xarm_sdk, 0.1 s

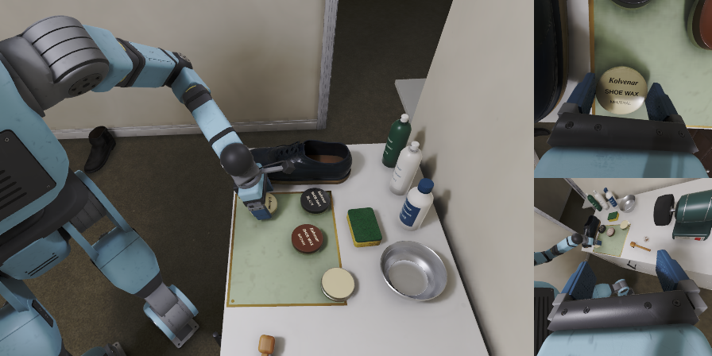R 564 -48 421, 13 88 -47, 89 -31 -34, 94. L 294 506 28, 23 21 -95, 66 -75 0, 78. Camera 718 160 781, -49 42 -77, 70 71 -6
right.set_servo_cartesian([564.4, -48.0, 421.0, -143.9, -54.8, 40.0])
right.set_gripper_position(850)
left.set_servo_cartesian([294.1, 506.2, 27.8, -179.9, -18.0, 41.5])
left.set_gripper_position(704)

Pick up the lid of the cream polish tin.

right.set_servo_cartesian([564.2, -48.0, 421.3, -143.9, -54.8, 40.0])
left.set_servo_cartesian([306.8, 504.2, 59.9, -179.9, -17.5, 37.0])
left.set_gripper_position(597)
